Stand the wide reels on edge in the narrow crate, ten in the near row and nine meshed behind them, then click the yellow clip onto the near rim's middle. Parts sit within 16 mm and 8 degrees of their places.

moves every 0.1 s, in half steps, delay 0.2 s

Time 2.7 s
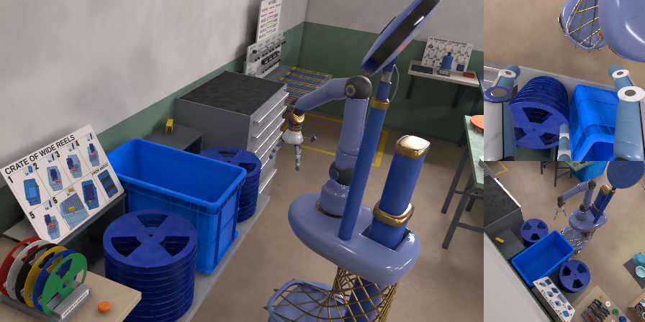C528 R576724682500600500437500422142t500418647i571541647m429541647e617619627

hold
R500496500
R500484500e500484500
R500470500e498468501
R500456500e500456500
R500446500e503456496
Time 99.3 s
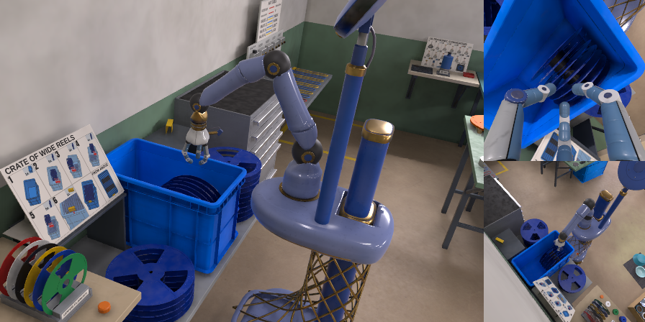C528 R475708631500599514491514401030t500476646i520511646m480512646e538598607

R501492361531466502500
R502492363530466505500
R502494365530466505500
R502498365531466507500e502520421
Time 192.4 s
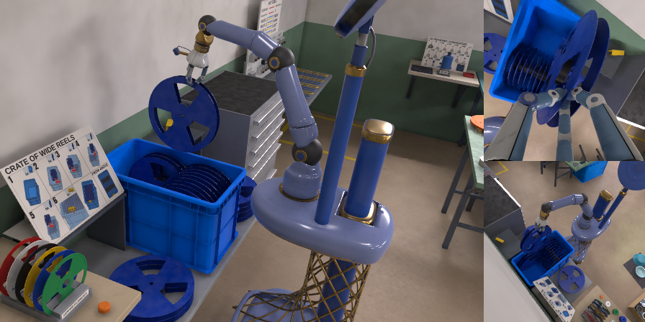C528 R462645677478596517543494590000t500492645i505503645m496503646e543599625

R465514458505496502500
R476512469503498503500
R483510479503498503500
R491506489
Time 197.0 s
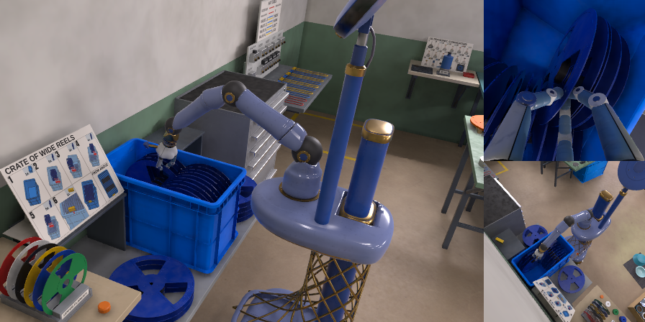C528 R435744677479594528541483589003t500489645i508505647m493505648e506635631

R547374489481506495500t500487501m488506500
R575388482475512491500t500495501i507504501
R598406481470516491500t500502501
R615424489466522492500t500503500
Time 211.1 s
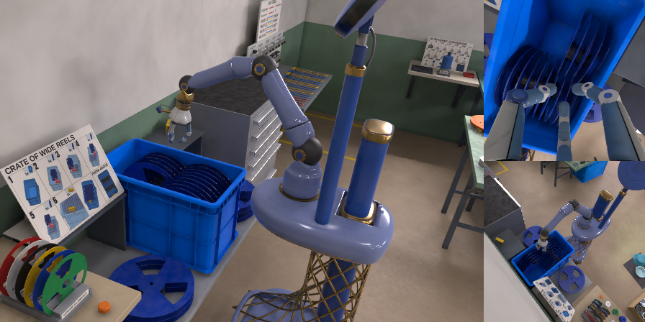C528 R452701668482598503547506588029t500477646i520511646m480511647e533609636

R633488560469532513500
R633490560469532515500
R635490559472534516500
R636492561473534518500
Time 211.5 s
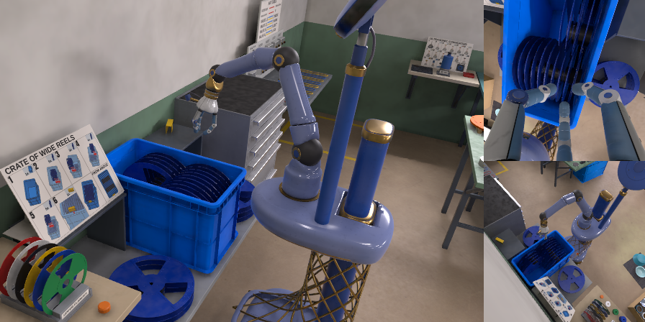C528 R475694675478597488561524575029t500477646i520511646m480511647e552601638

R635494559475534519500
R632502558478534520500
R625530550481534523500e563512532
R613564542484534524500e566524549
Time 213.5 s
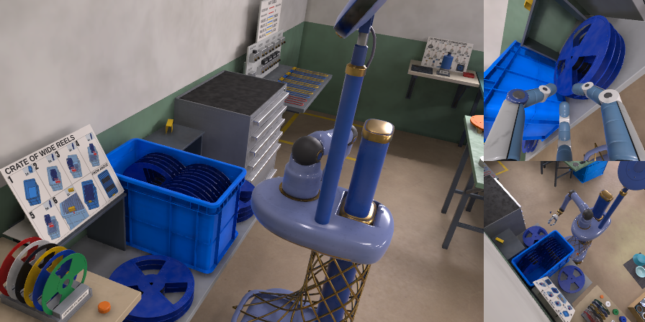C528 R566783705407528525527596492029t500477646i520511646m480512647e629687668

R459552517502510506500
R459526517501508502500
R475508513
hold
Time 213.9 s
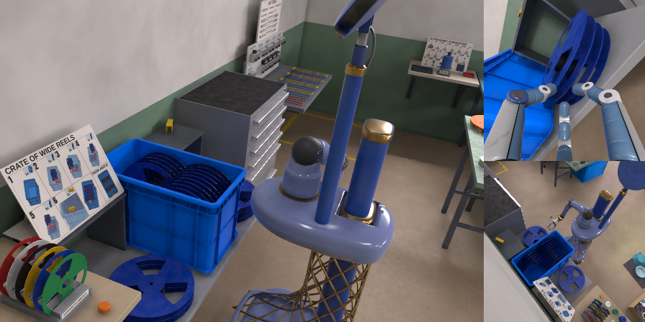C528 R561802707408519535517598493029t500477646i520511646m480512647e623712662

R498498501
hold
hold
hold
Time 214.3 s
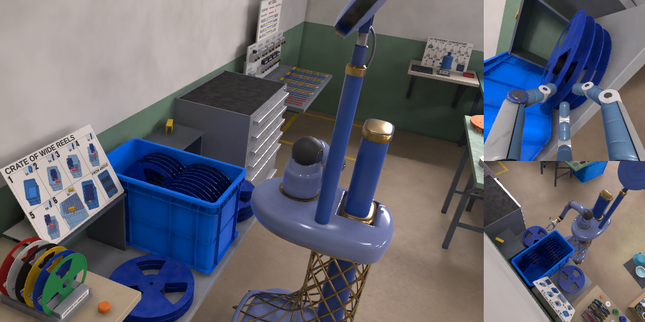C528 R558803708409519536517598493029t500477646i520511646m480512647e621714662

R484500504t500505500i496498500m504497500
R470500510
R462500513t500505500m504497500
R462498513t500505500i496498500m505497500
R467498514t500505500i496498500m505498500
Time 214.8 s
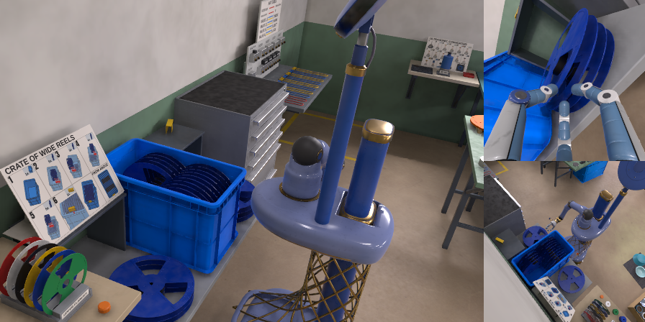C528 R554803709409519536517598493023t500481646i517510646m483510647e620714663

R474500511t500505500i496498500m505498500
R483500507t500505500i496497500m505497500
R489500505t500505500i496497500m505497500
R494500502t500505500i496497500m505497500
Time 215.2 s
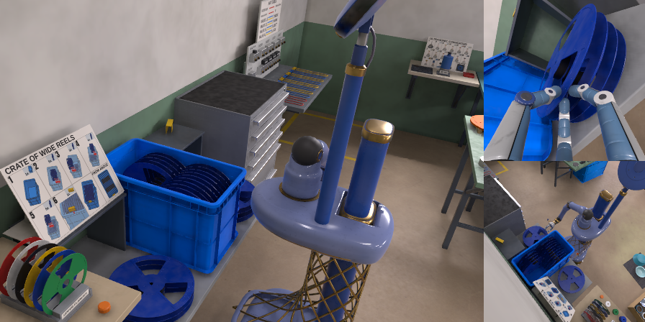C528 R548803712409519536517598493013t500487646i513508646m488507647e617715665

Rt500499500i496498500m505497500
Ri496498500m505497499
R498500501i495497500
Ri495497500
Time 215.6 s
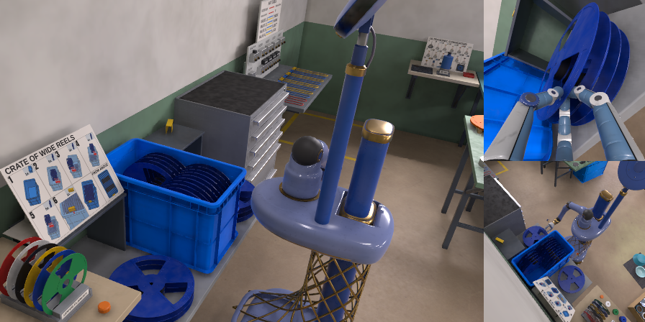C528 R546803712409519536517598493004t500489647i509505647m492505648e616715665

Rt500515492i483490488m519489487
R500488500t500528481i468482469m534480468
R502470499499498498500t500536471i461477451m542476449
R503448503498498494500t500534473i461478453m540476450
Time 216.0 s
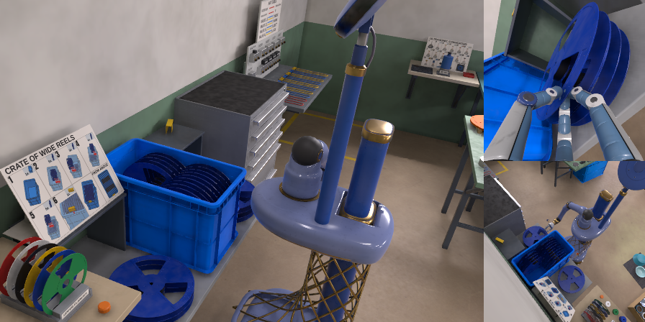C528 R546803713409519536518598493002t500488647i507504648m494504648e616715665

R504426505499498492500i462478454m540476451
R504402509498494490500
R504380514495488487500
R502366521493484483500
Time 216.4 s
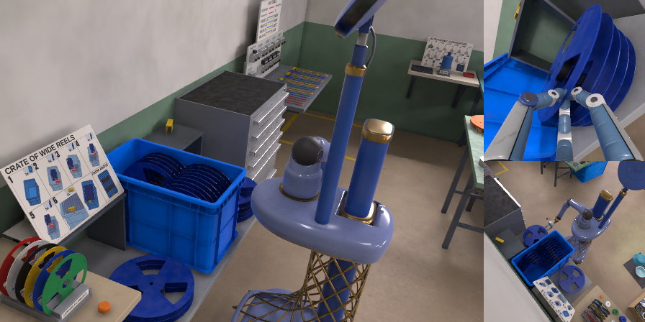C528 R546794713409523536521597492000t500492645i505503646m496503646e621703668

R500362526494478481500
R499362529494476481500
R494360533495474483500
R491360532497474482500
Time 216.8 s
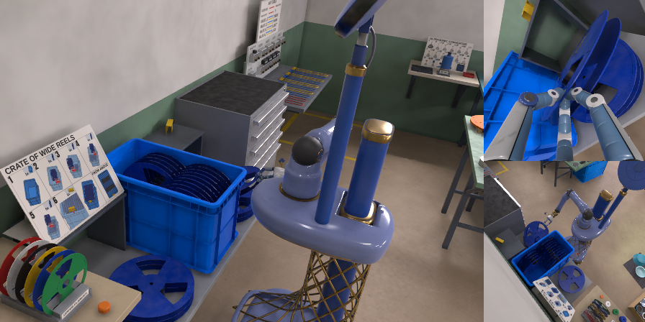C528 R548768717410536526535593490000t500491645i505503646m496503646e622671674

R490360532498474479500e428372484
R487362531498476479500
R484362528498476479500
R481362527500474478500
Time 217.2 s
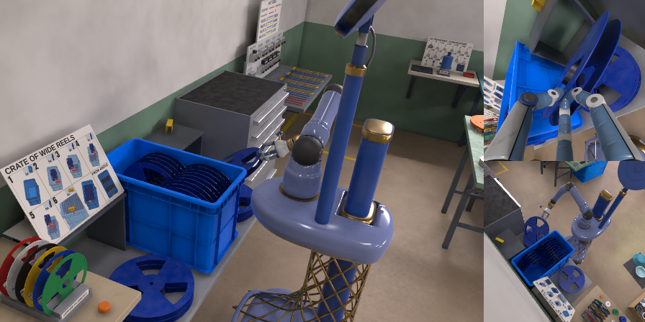C528 R547740723414551509551586495000t500491645i505503646m496503646e607640674

R478362526502474478500
R475360523502474480500
R472360520502472480500
R466366516503470477500
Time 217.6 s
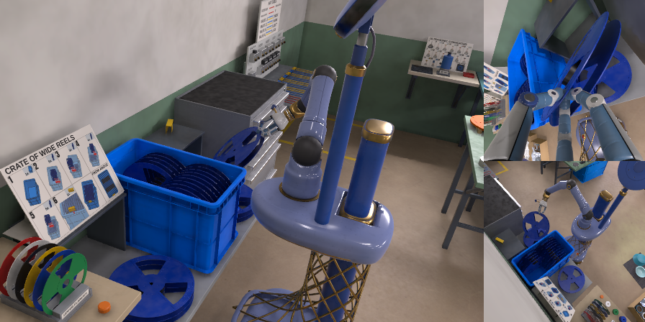C528 R544712728424565495565576505000t500491645i505503646m496503646e592621667

R453372513507468475500
R441382505511466474500
R433394495515466474500
R429404486518464475500
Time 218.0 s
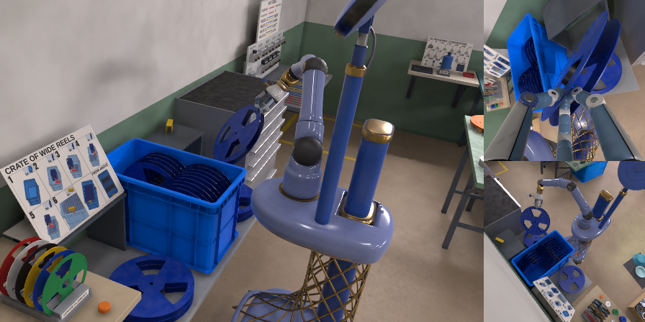C528 R537685731439578484575563522000t500491645i505503646m496503646e580615663

R429410480519464477500
R425416470521466478500
R420424459525466481500
R412432445525468483500
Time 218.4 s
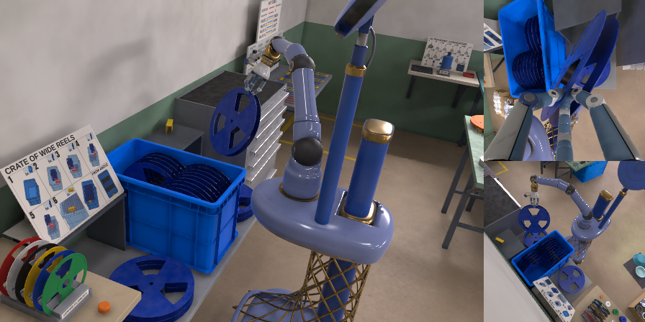C528 R524665729460590481576544548000t500491645i505503646m496503646e568613661

R402444435525470487500
R396454426527470491500
R393462419526472494500
R398468415524476496500e476470441
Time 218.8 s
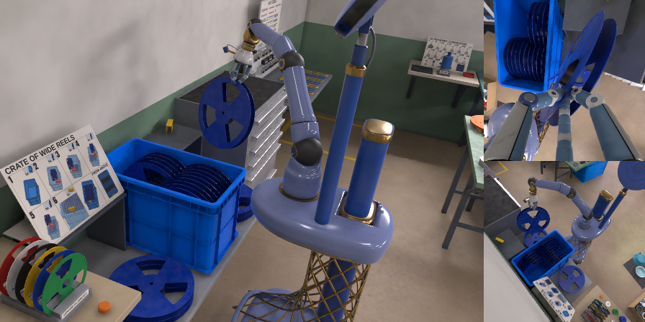C528 R506651718476597491567523571000t500492645i505503646m496503646e556609653

R401474411523478499500e482474440
R406480405522480500500e484476440
R410486397518484501500e485480443
R415494394514490503500e486482450
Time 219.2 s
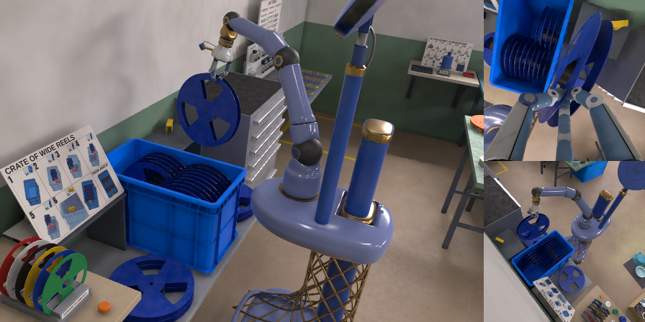C528 R484645701480598505553506585000t500492645i505503646m496503646e550603640

R418498391510492502500
R421500394508492503500
R430502404508494503500
R439504415508494503500
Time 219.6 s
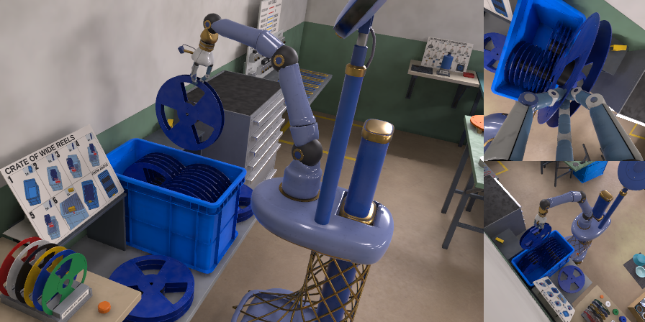C528 R466644680479597514545497589000t500492645i505503646m496503646e547599629

R448508426506496504500
R455512439506496504500
R464514450
R472512459503498503500
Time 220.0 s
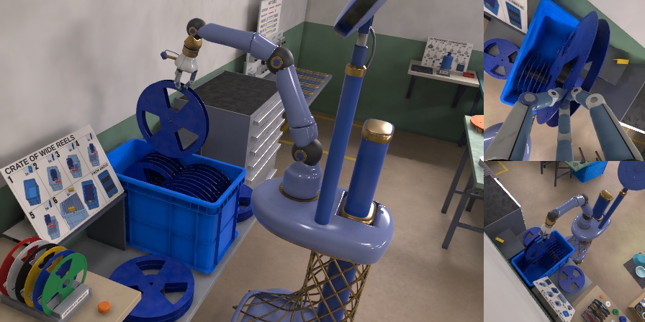C528 R452645661477596518541493591000t500492645i505503646m496503646e542599623

R480510472
R489506483501498502500
R495502493
hold
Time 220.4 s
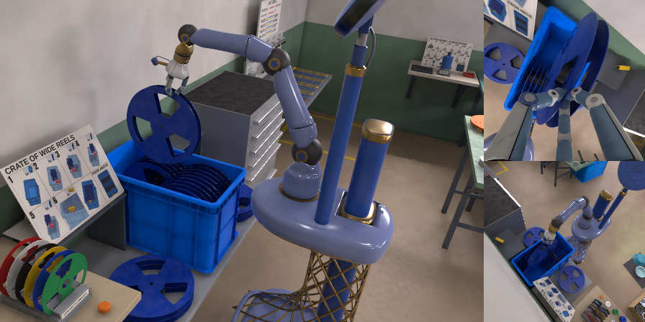C528 R446648653475595520540491591000t500492645i505503646m496503646e539600620

hold
R495510504503500501500
R487524510
R479538517502500499500
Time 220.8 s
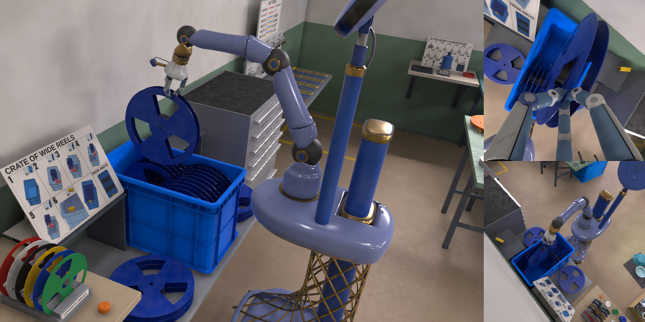C528 R445649652475595520540491591000t500492645i505503646m496503646e539600620

R472550522504500498500
R467568525
R462580524504498500500
R462588522
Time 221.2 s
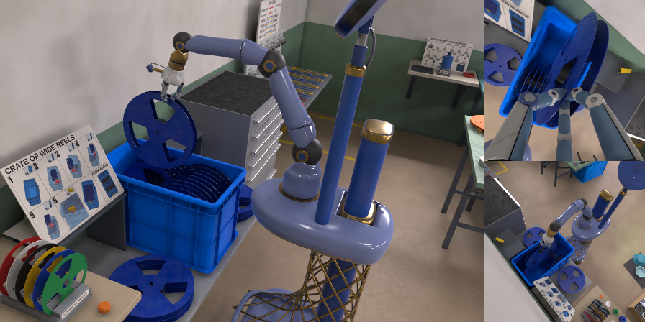C528 R441657655476595522540489591000t500492645i505503646m496503646e535603622

R466592516e465530521
R474596511e472528520
R482598509
R488598507
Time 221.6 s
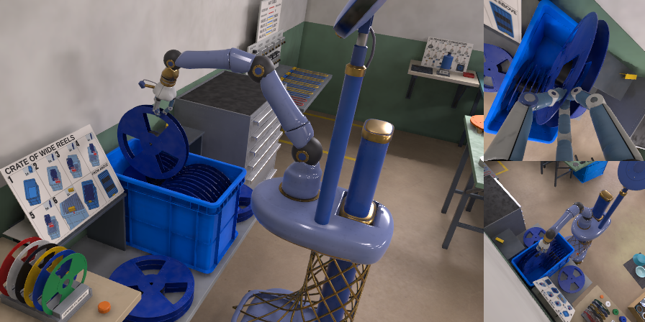C528 R433675660476594523539488591000t500492645i505503646m496503646e526610625

R491598504
R493600503
R493600503501502502500
R494600502
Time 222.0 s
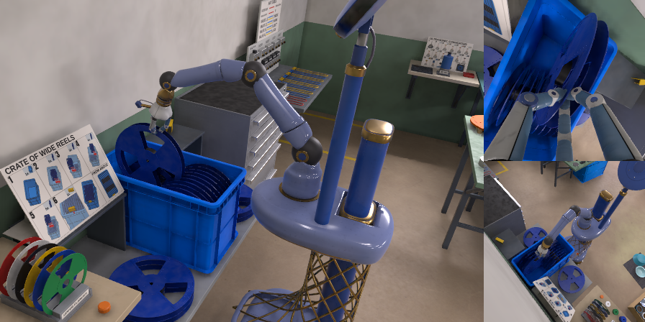C528 R429696661476594523538487591000t500492645i505503646m496503646e521616628

R496600502
R498598501
R500596500e472542511
R501580502
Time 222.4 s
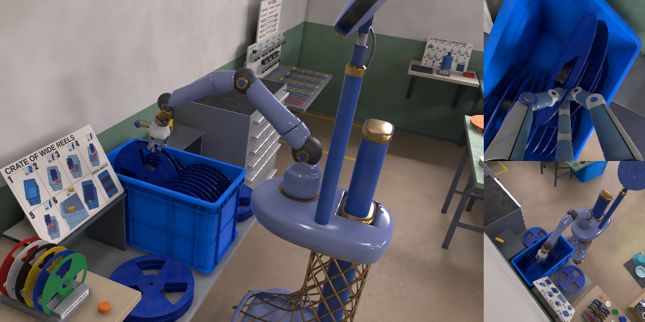C528 R428718662476594523539487591000t500492645i505503646m496503646e514623629

R503560507503500501500
R505542507504500500500
R504534505504500500500
R502526506
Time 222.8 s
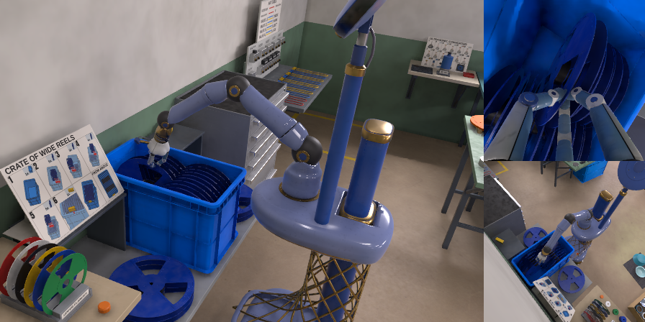C528 R428735663477594524539487591000t500492645i505503646m496503646e509632631

R502520504
R501516502502500499500
R502514499
R502508499
